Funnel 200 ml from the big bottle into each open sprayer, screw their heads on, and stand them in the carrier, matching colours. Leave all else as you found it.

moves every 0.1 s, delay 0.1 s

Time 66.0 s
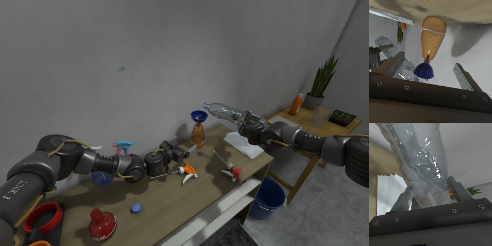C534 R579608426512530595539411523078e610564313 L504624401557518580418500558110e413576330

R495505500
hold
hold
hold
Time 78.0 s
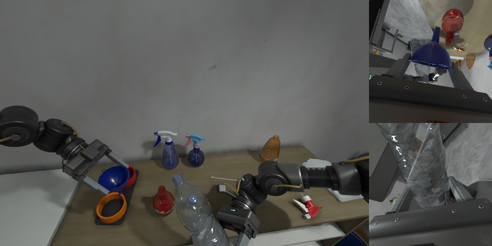C534 R523619285438514422451571551077e617571308 L453596325578558475531500595083e359538293

hold
L508501502
L518501505
L532502508
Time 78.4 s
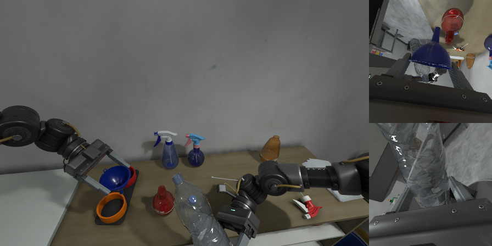C534 R523619285438514422451571551077e617571308 L456596326578558475531500595083e361538296

L543502511
L549502512
L550501512e528496531
L544503511e527497527
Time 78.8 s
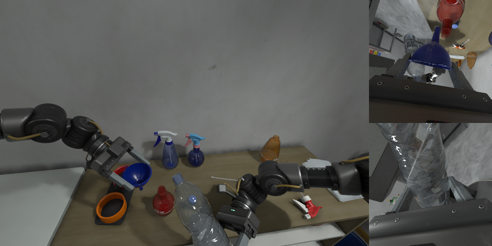C534 R523619285438514422451571551077e617571308 L474596330577558474531500595083e371537308

L538505509e526499523
L525506507
L512506504
L503504502
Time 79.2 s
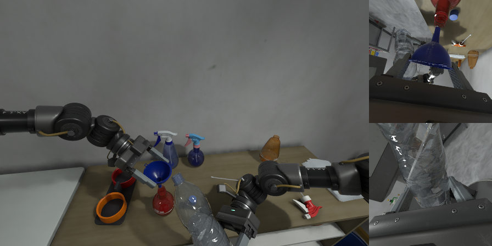C534 R523619285438514422451571551077e617571308 L485598332578558474531500595083e380538316

L500503500499500500500
hold
L500502501500500500500
hold
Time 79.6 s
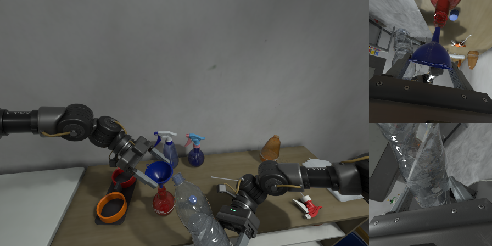C534 R523619285438514422451571551077e617571308 L485598332578558474531501595083e380538316

hold
L500503501
L500505501
L501508501
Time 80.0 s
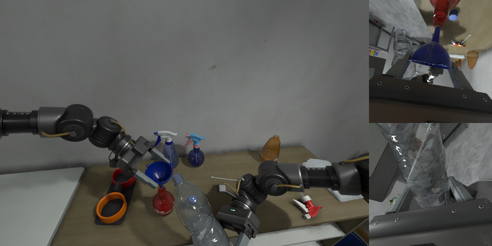C534 R523619285438514422451571551077e617571308 L485599333578558474531500595083e380539316

L501510501
L500509501
L499507501
hold
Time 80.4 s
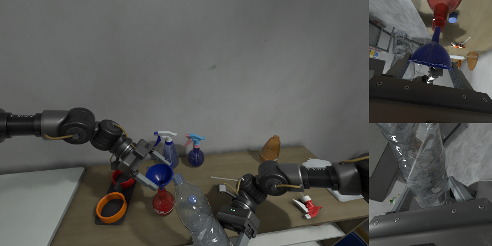C534 R523619285438514422451571551077e617571308 L485602333578558474531500595083e380540317

L500503501
hold
hold
hold
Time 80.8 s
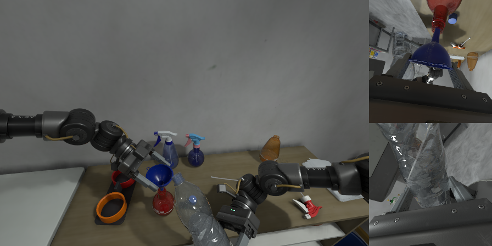C534 R523619285438514422451571551077e617571308 L485603333578558474531501595083e380540317

L500505501
L500509501
L500514501
L500515501
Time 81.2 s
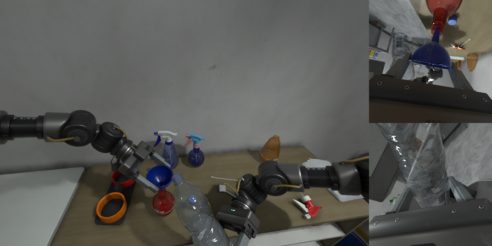C534 R523619285438514422451571551077e617571308 L486605333578558474531500595083e381542317

L500513501
L500509500500500500527
hold
hold
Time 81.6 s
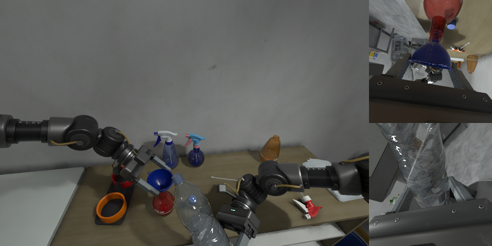C534 R523619285438514422451571551077e617571308 L486609333578558474531500595091e381544318

hold
hold
hold
R500498501498500500500 L499501502
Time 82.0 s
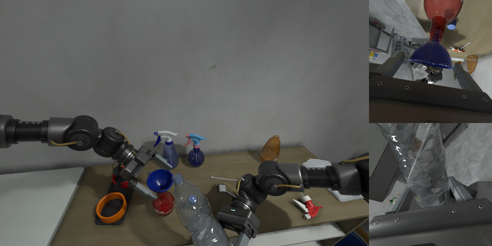C534 R523619285438514422451571551077e617571308 L486609333578558474531500595110e381544318

R498492502495500497500 L494498503
R496485504491501493500 L488493505
R493481507485502488500 L477486507499499498500
R491483509480503484500 L467483508499497495500
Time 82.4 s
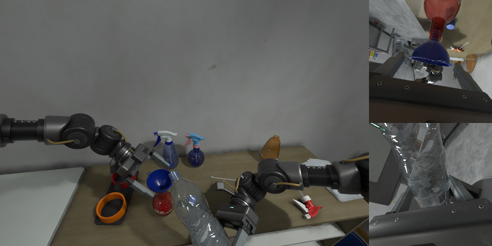C534 R522614286439511422459580544077e617571308 L481606334578557474531500595110e378542315

R491492509480502484500 L455487506498494488500e457507460
R492500507485501488500 L447495504497491481500
R495504505492501494500 L442509501496488475500
L441521500495487472500
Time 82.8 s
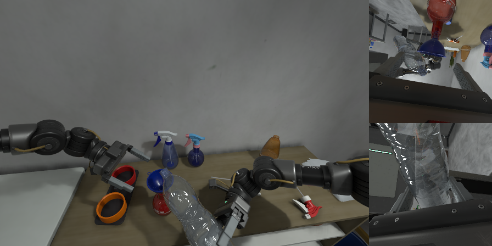C534 R519613289438506422475593527078e614575309 L462603336591537483519498598110e361550298

L446531498496487473500
L454534499496489476500
L466531499497492483500
L478524499498495489500
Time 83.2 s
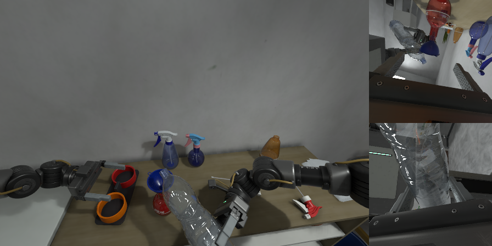C534 R519613289438506422475593527078e615575308 L442615335600504497503500600110e355567286

L490513500
hold
L501501501500500499500
hold
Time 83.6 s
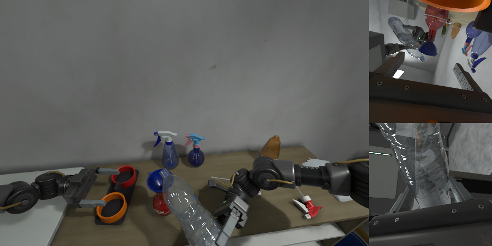C534 R519613289438506422475593527078e614575309 L440617335600500498502500600110e355570285

hold
hold
R501497500497500499500
R502494499496500498500
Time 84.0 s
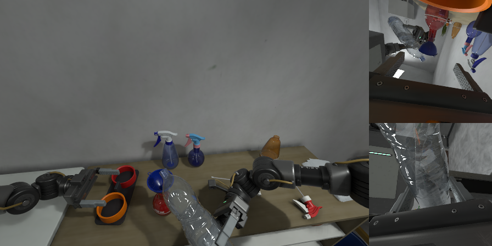C534 R519613289438506422476593526078e615575308 L440617335600500498502500600110e355570285

R502491498494500496500
R502490497493500495500
R503488497492500494500
R503488497493500495500
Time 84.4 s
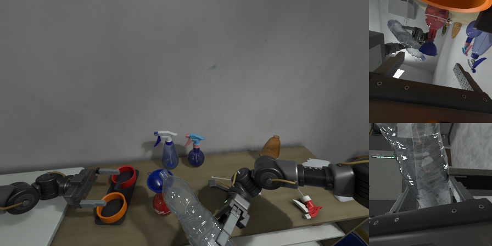C534 R520609288438504421483597519078e617575307 L440617335600500498502500600110e355570285

R503488498493500495500
R502489498493500495500
R502490499494500496500
R501492500496500498500
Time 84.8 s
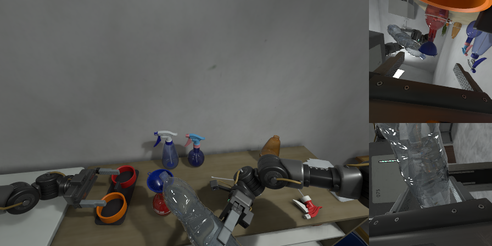C534 R521605287438502421490599510078e619576306 L440617335600500498502500600110e355570285

R501493500496500498500
R500493500497500498500
R500494501497500498500
R500495501498500499500
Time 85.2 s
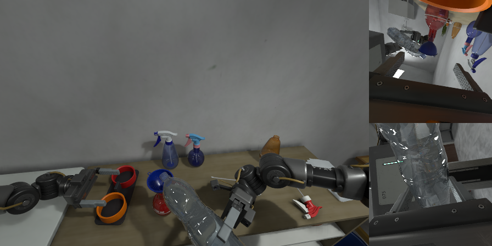C534 R521602287439501421495600505078e620576305 L440617335600500498502500600110e355570285

R500495501498500500500
hold
R500498501499500501500
hold
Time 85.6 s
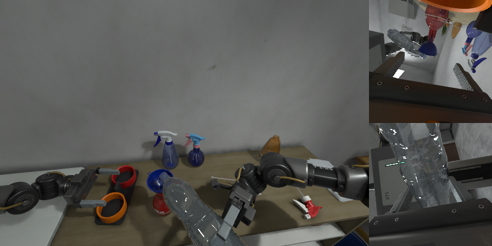C534 R521601287439500421496600504078e620576305 L440617335600500498502500600110e355570285

R501499501
hold
hold
hold
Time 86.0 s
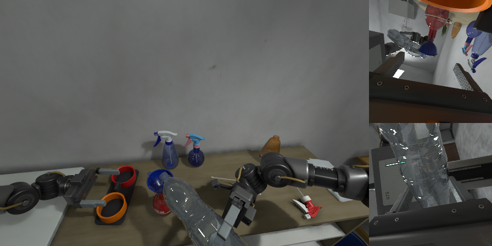C534 R521601287439500421496600504078e620576305 L440617335600500498502500600110e355570285

hold
hold
hold
hold
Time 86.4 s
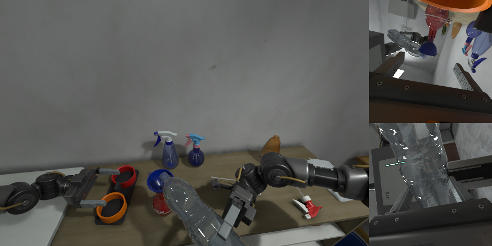C534 R521601287438500421496600504078e620576305 L440617335600500498502500600110e355570285

hold
hold
hold
hold
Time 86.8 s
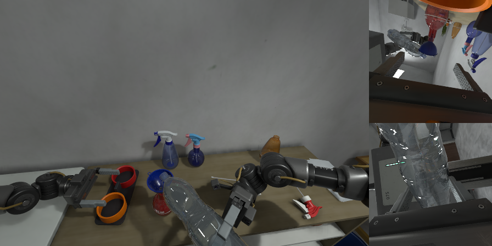C534 R521601287438500421496600504078e620576305 L440617335600500498502500600110e355570285

hold
hold
hold
hold
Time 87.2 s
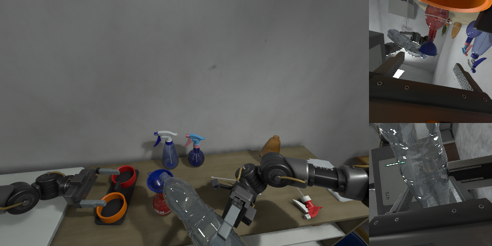C534 R521601287438500421496600504078e620576305 L440617335600500498502500600110e355570285

hold
hold
hold
hold
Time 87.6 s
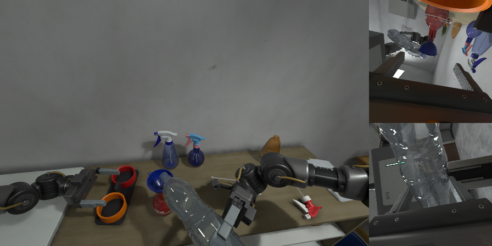C534 R521601287438500421496600504078e620576305 L440617335600500498502500600110e355570285

hold
hold
R500499500499500500500
hold
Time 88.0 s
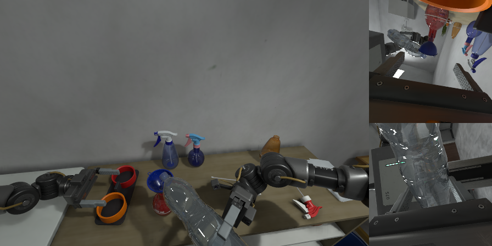C534 R521601286438500421497600503078e620576305 L440617335600500498502500600110e355570285

hold
hold
hold
hold
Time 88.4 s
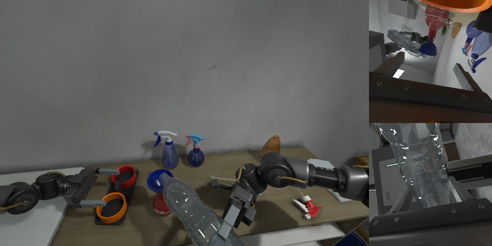C534 R521601286438500421497600503078e620576304 L440617335600500498502500600110e355570285

hold
hold
hold
hold
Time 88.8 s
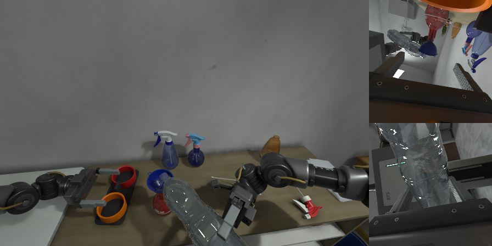C534 R521601286438500421497600503078e620576304 L440617335600500498502500600110e355570285

hold
hold
hold
hold
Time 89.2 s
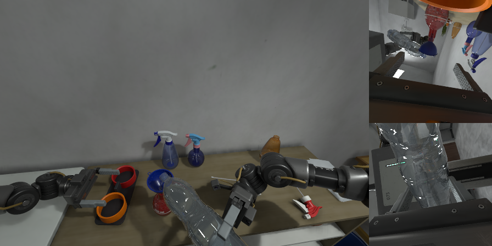C534 R521601286438500421497600503078e620576304 L440617335600500498502500600110e355570285

hold
hold
hold
hold
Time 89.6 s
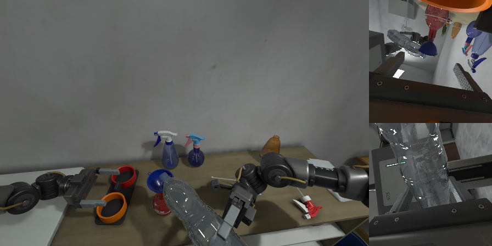C534 R521601286438500421497600503077e620576304 L440617335600500498502500600110e355570285

hold
hold
hold
hold
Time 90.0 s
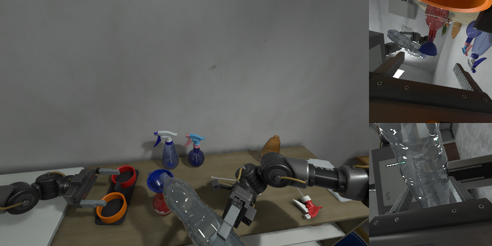C534 R521601286438500421497600503077e620576304 L440617335600500498502500600110e355570285

hold
R500499501
hold
R500498501499500500500
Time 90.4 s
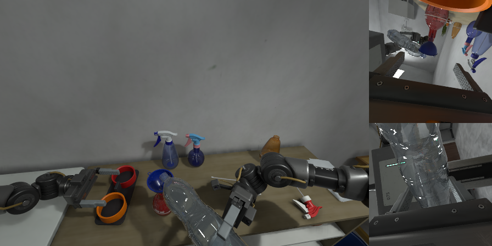C534 R521601286438500421497600503077e620576304 L440617335600500498502500600110e355570285

hold
hold
hold
hold
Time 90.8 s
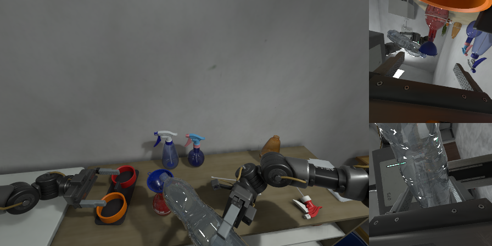C534 R521600286438500421498600502077e620576304 L440617335600500498502500600110e355570285

hold
hold
hold
hold
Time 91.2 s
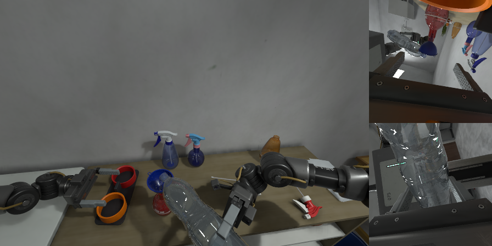C534 R521600286438500421498600502077e620576304 L440617335600500498502500600110e355570285

hold
hold
hold
hold
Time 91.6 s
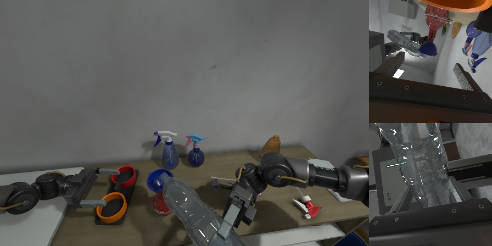C534 R521600286438500421498600502077e620576304 L440617335600500498502500600110e355570285

hold
hold
hold
hold
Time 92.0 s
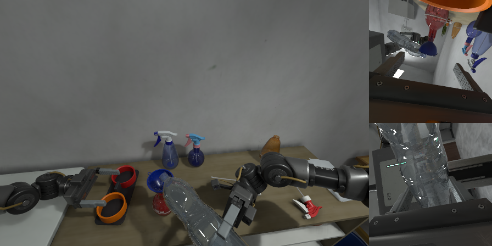C534 R521600286438500421498600502077e620576304 L440617335600500498502500600110e355570285

hold
hold
hold
hold
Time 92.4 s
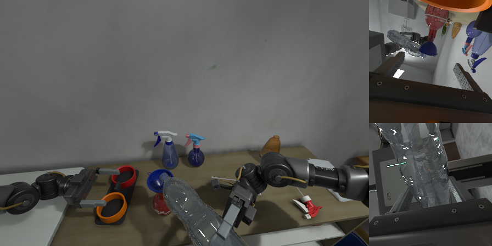C534 R521600286438500421498600502077e620576304 L440617335600500498502500600110e355570285

hold
hold
hold
R500504501502500503500
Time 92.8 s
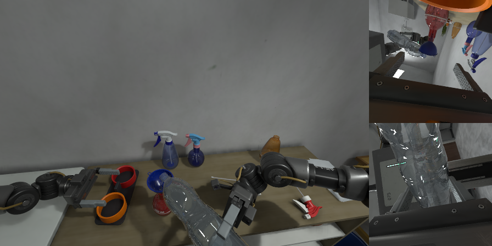C534 R521600286438500421498600502077e620576304 L440617335600500498502500600110e355570285

R500508502504500505500
R499515502508500508500
R498520503510500511500
R496522504512500512500
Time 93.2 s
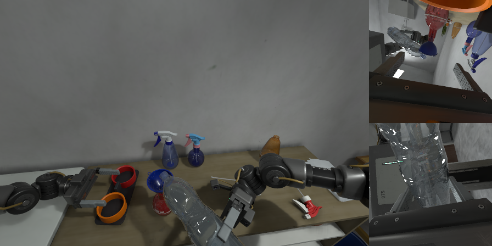C534 R520607287438502421486598514077e619576306 L440617335600500498502500600110e355570285

R496522505511500512500
R496518505509500510500
R497514504506500507500
R499507503503500503500
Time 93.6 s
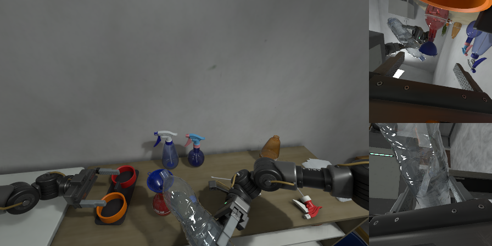C534 R519613288438505422475593526077e615576308 L440617335600500498502500600110e355570285

hold
R500500501
hold
hold
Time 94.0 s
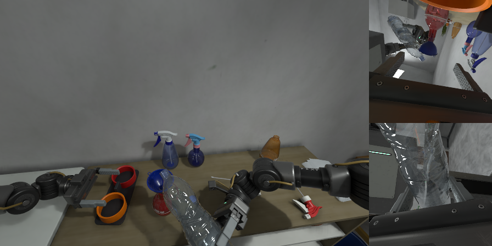C534 R519614289438506422474593527077e615576308 L440617335600500498502500600110e355570285

R500500501498500500500
hold
hold
hold
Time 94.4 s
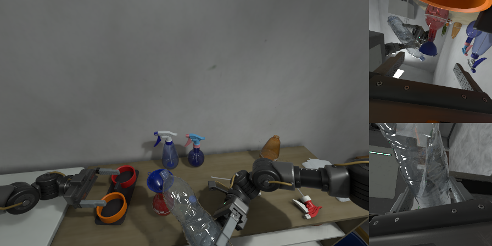C534 R519614289438505422474593527077e615576308 L440617335600500498502500600110e355570285

hold
hold
hold
hold
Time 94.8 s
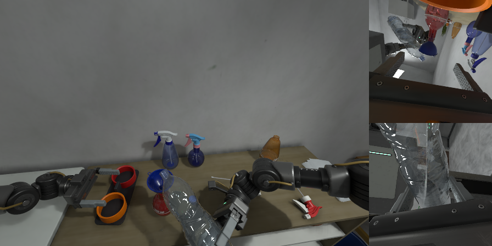C534 R519614289438505422474593527077e615576308 L440617335600500498502500600110e355570285

hold
hold
hold
hold
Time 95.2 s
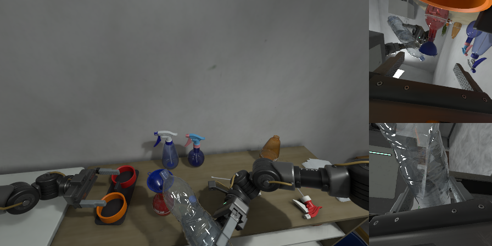C534 R519614289438505422474593527077e615576308 L440617335600500498502500600110e355570285

hold
hold
hold
hold
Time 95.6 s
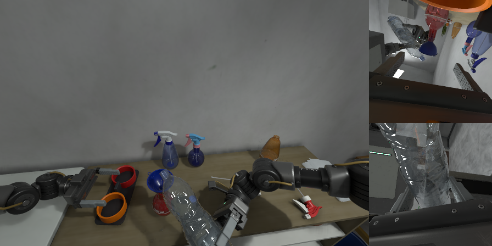C534 R519614289438505422474593527077e615576308 L440617335600500498502500600110e355570285

hold
hold
hold
hold
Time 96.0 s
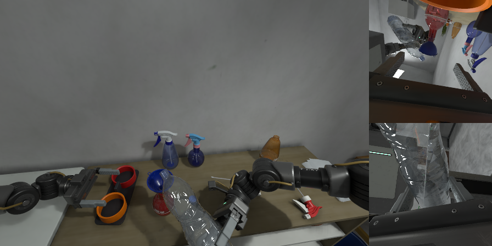C534 R519614289438505422474593527077e615576308 L440617335600500498502500600110e355570285

hold
hold
R503502498502500503500 L507495500500500502460
R506504495507501507500 L517487498500500504460
